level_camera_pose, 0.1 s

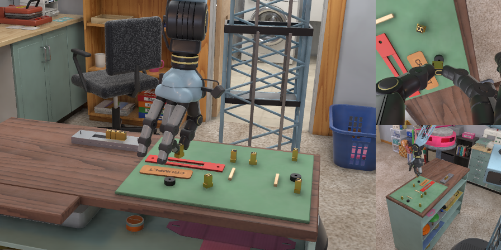R -8 442 1066, -4 100 -6, -60 -7 -80, 9, tips 0 -17 175, 30 99 175, 0 15 178, -30 94 177. Camera 1359, 1 35 94, 100 -3 0
R498610517496600494440493420009t500500500i500500500m500500500r500500500

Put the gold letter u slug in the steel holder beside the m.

R488610529497600495447494416000t500509496i500497501m500486494
